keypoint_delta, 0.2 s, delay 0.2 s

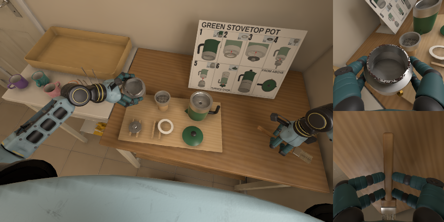R 424 607 191, -1 100 2, 63 -1 78, 10, tips 19 -13 108, 19 13 108, -19 13 108, -19 -13 108. L -135 542 387, 65 57 50, 35 36 -87, 83, tips 19 49 131, 19 -50 132, -19 -53 132, -19 52 132. Base. Head 8 62. Camera 674, 0 88 47, 100 0 0

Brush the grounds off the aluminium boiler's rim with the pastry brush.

R373467507513499511468498503t500506497i500490494m500491494r500509494 L496491508491499501519503477t500485500i500523500m500526500r500474500
